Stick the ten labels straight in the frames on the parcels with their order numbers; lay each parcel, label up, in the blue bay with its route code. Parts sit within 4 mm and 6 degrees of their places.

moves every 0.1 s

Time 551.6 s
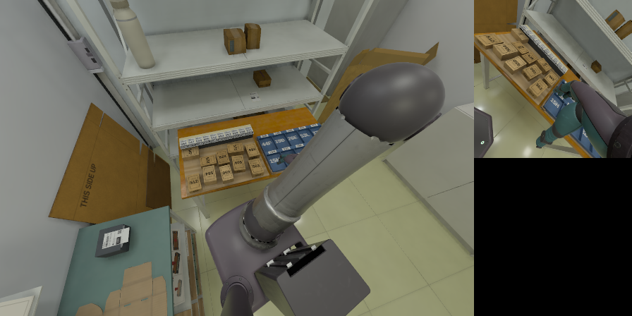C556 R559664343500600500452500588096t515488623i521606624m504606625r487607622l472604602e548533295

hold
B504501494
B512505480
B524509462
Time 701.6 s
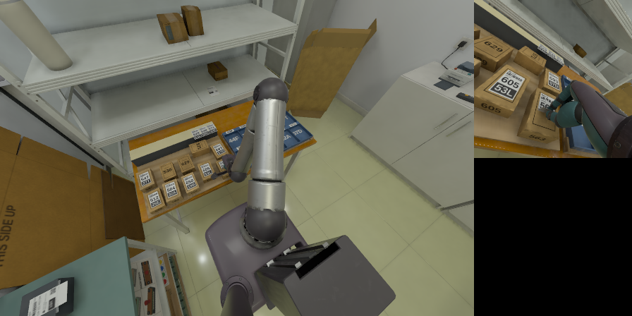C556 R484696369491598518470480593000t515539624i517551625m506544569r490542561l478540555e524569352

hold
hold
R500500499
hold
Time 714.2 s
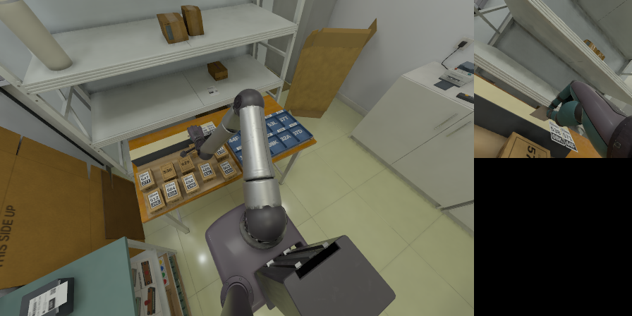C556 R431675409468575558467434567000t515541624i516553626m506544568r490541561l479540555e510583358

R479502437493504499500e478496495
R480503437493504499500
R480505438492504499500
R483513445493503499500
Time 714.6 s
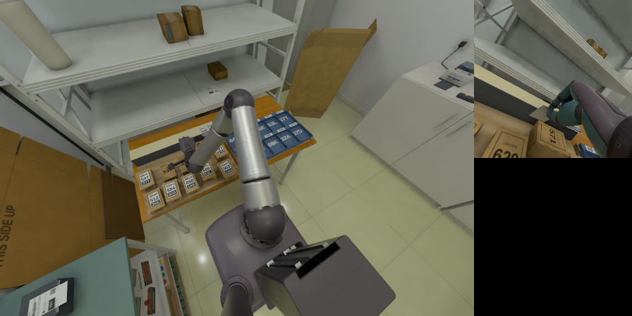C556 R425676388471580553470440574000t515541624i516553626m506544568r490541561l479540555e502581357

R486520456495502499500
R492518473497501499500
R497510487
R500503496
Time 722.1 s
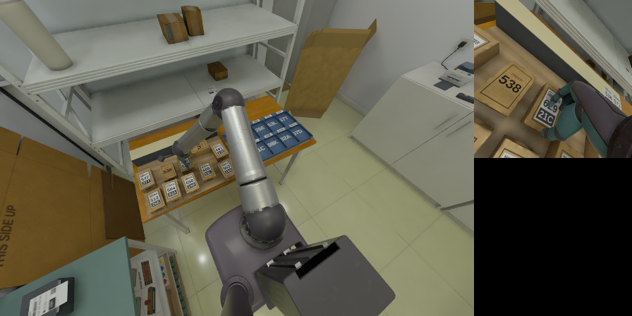C556 R422699377506599488451514586034t511505624i520563626m507543574r491541566l478539559e494579353

Ri502505502
Ri502505501
hold
Ri500505500
Ri499505500
R502503497500500500500t504506500i494509500
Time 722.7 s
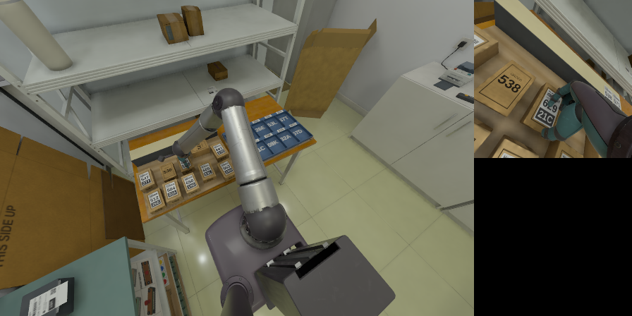C556 R422699377506599488451514586034t511505624i521563625m507543574r491541566l478539559e494579353

R502497497502500501500t504512500i494509500
R503492498505500502500t503512500i495509501
R500494503509500504500t502502500i498505501
R497498507511500506500t502510499i501490498m500500499r500500499l500500499
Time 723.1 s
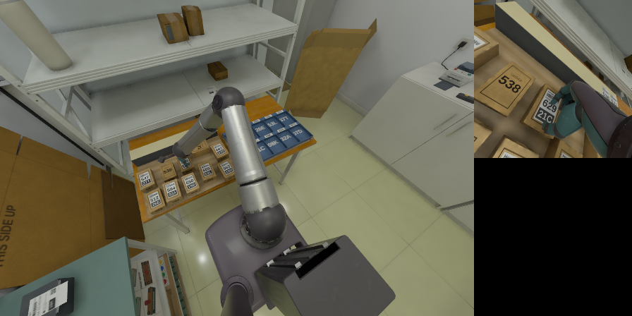C556 R422698377504600493450509586027t515515624i515572625m507544574r491541566l478539559e494577352

R496506507509500505500t502523495i503476493m500500497r500500497l501500497
R497510506t500506500i500503500m499500500r500500501l500500501
R499509503502500502500
R500503501t499491502m500500502l500500502
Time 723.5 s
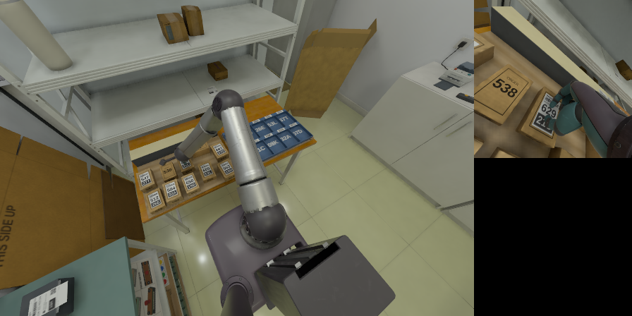C556 R421700379500600500450500587009t516528623i516562623m506543573r491540565l479539559e494580354

R501494499t499493501
R502487498t499493501
R501486499t499494501i499501500
R501489499t500499500
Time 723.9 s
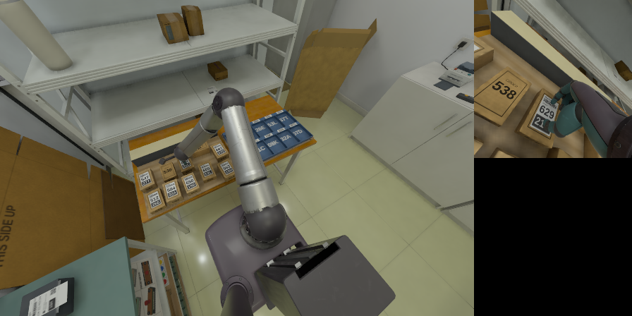C556 R420698380499600500450499587022t515521624i516572625m506543574r491541566l479539560e494578353

Rt500501500
hold
hold
R506492503506500503500
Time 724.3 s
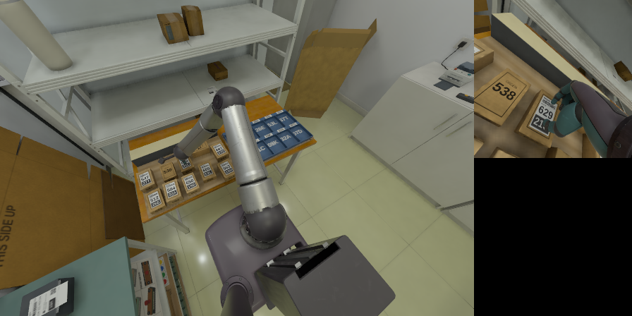C556 R420696380499600500450499587022t515521624i515572625m506543574r491541566l479539560e494577352

R511485507513500506500
R516479512518500510500
R519479516519501511500
R525484524518501511500e535512513
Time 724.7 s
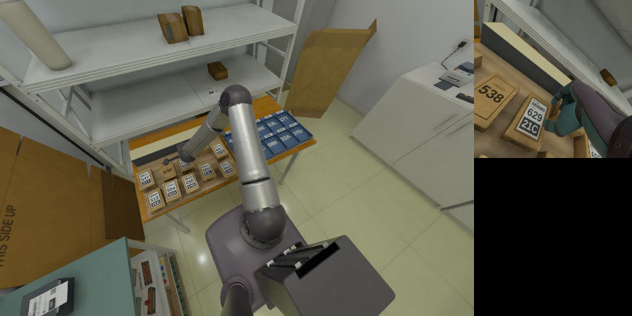C556 R424690384491598517451481585022t515521624i515572625m506543574r491541566l479539560e501576354

R531490532518501511500
R538495540517500510500
R542499543516500509500
R544501546515500509500e547527512
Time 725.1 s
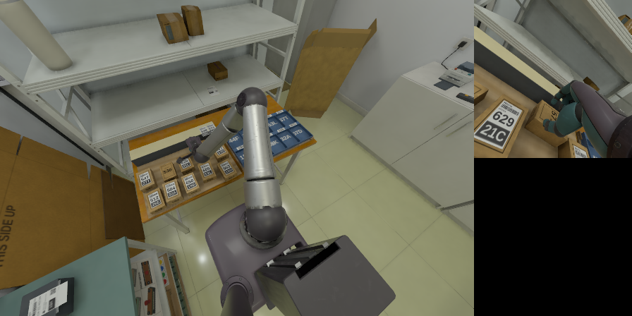C556 R435687397480591536455459579022t515521624i515572625m506543574r491541566l479539560e514582358

R544503546515501509500
R543503546515501509500
R539504544515500509500
R528508543516500509500
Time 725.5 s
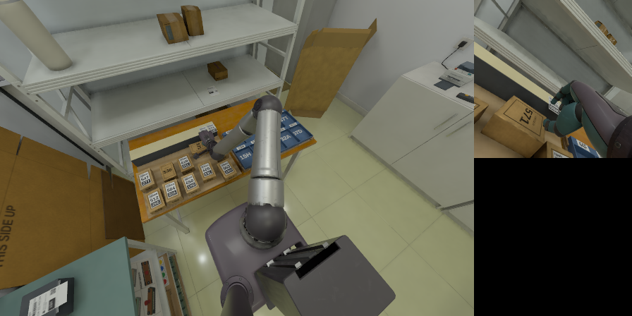C556 R448688413472582551461442571022t515521624i515572625m506543574r491541566l479539560e528591361

R515512539515500509500
R506511527511500506500
hold
hold
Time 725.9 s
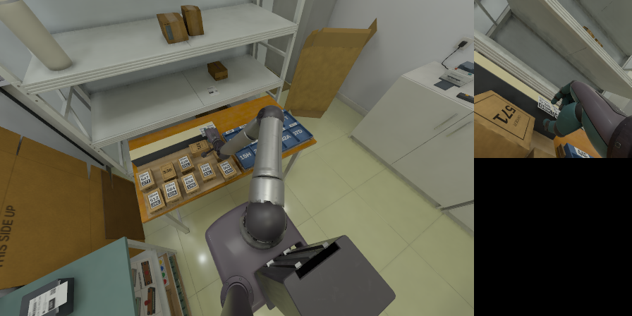C556 R452691423466572561465431563022t515521624i515572625m506543574r491541566l479539560e531602363

hold
hold
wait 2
R499500499
hold
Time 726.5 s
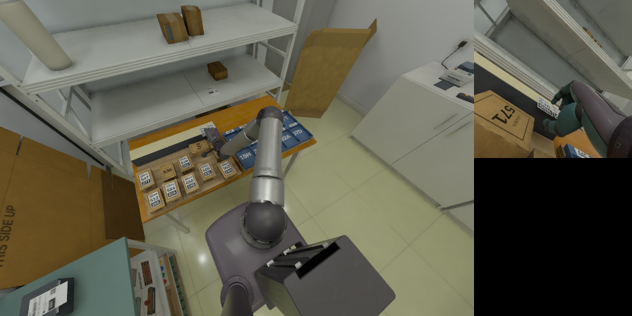C556 R452691424466571561466430562022t515521624i515572625m506543574r491541566l479539560e531603363

hold
hold
R496503506t500505500i500496500e499507501
R491507513
R488507518t500505500i500496500
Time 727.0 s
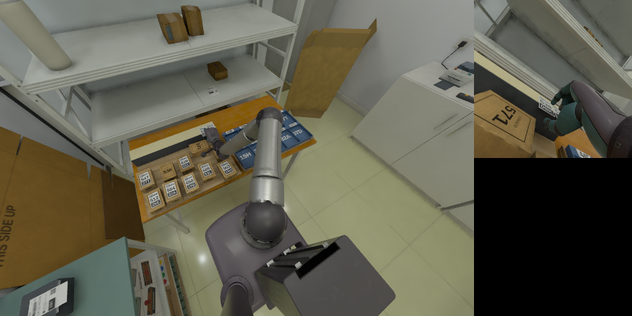C556 R450692426466571561466430562017t515524624i515570625m506543574r491541566l479539560e530605364

R488504519t500504500i500496500
R493500513t500504500i500496500
Ri500496500
Rt501505499i501495499r500500499
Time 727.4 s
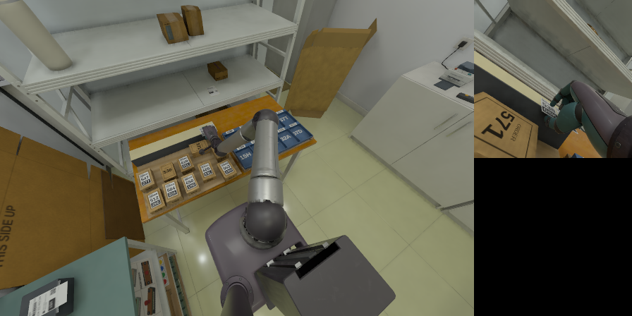C556 R447694431466571561466430562011t515529624i515565625m506543574r491541566l479539560e528607364

Rt502518495i503483495m500500497r499500497l500500498
Rt501507498i501494498m500500499r500500499l500500499
Rt501514495i502487495m500500497r500500498l500500498
Rt499494502i498507502m500500502r500500501l500500501
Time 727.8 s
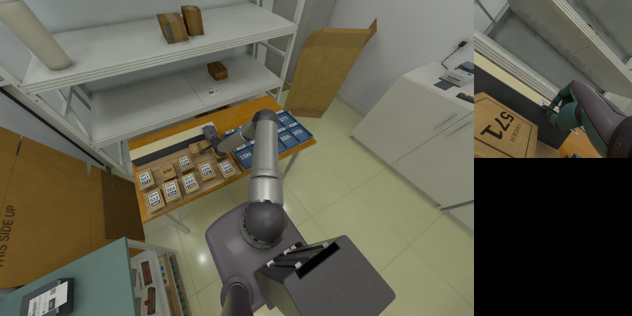C556 R447693431466571561466430562000t516540621i517554622m507543572r490540565l478539558e527607364

R501498498t499495502i499506502m500500499r500500499l501500499
R502497497i499505502m500500498r500500498l501501498
R502497497
R503497496m500500497r500501498l500501498
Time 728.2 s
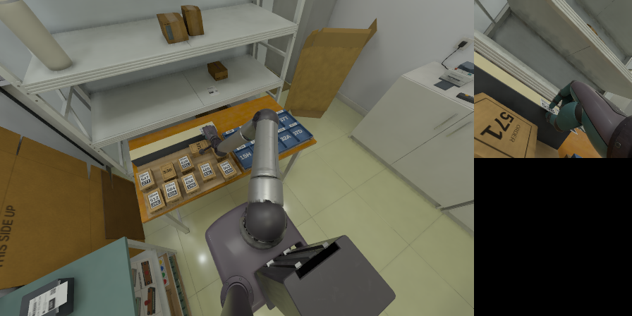C556 R447693430466571561466430562000t516536623i516559624m507544571r490540563l479540557e528606364

R503497496t499500500i500499500r500501498
R502497497l500500499
Rm500500499
hold
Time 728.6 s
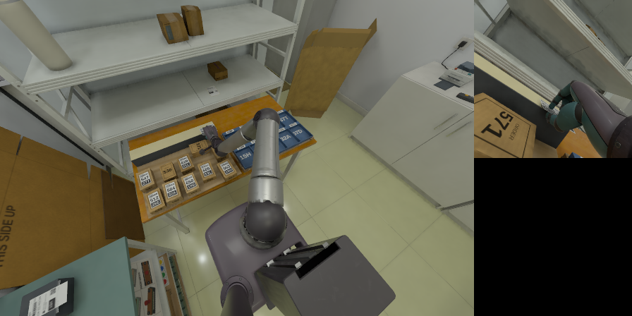C556 R448692430466571561466430562000t515536623i516558624m507544569r490541561l479540555e528605364

hold
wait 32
R501499499
R502498498
R502498498501500500500
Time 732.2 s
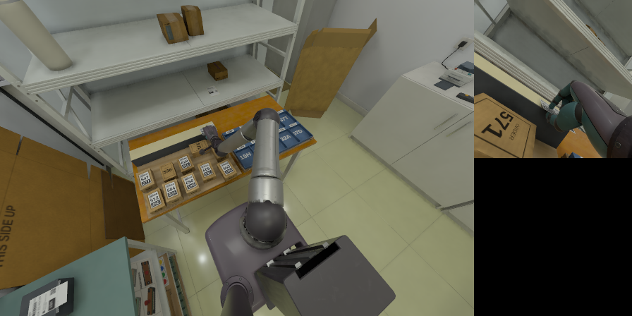C556 R448692430466571561466430562000t515536623i516558624m507544568r490541561l479540555e528605364

hold
hold
hold
hold
hold
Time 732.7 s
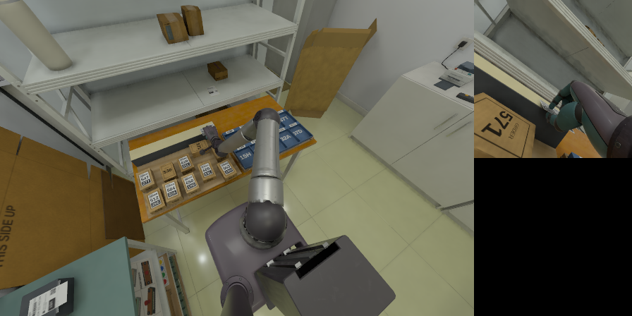C556 R448692429466571562466429562000t515536623i516558624m507544568r490541561l479540555e529605364

Rt501504499i500496499m500500499l500500499
Rt501507498i501493498m500500497r499501498l500501498
Rt501507498r499500497
Rt501506499m500500497r500501497l500501498
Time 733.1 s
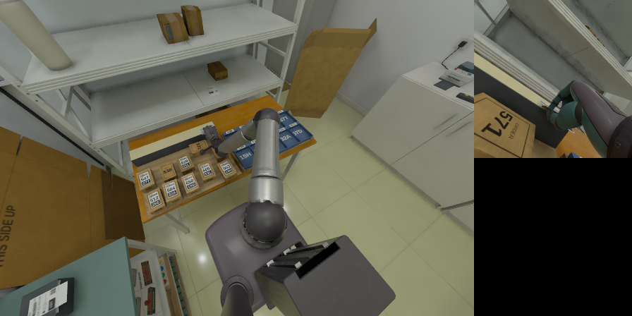C556 R448692429466571562466429562000t516541622i517554623m507544566r490542559l478541553e529605364

Rt500504499i500497499m500501498r500501497l500501498
Ri500496499m500501498
Rm500501498l500500499
R500492499t500502499i500497499
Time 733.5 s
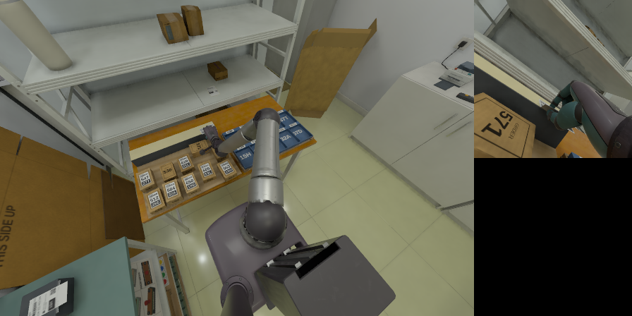C556 R448692429466571562466429562000t516541622i517553623m507545563r490543556l478542551e529605364

R500479500t500502500i500498500
R499467500t500501500i500499500
R499460500m500500501
R494462494499501500500
